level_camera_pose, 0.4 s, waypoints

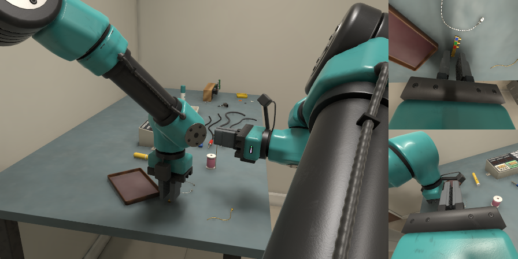R 72 271 702, -93 0 37, 37 1 93, 4. L -45 408 663, 0 100 0, 92 0 -39, 16. Camera 437, 1 34 94, 100 -4 0
R518568425407500537537501593004 L489602416500600500592500461016

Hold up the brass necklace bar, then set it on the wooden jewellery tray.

R518568425407500537537501593000 L488604414500600500592500462016
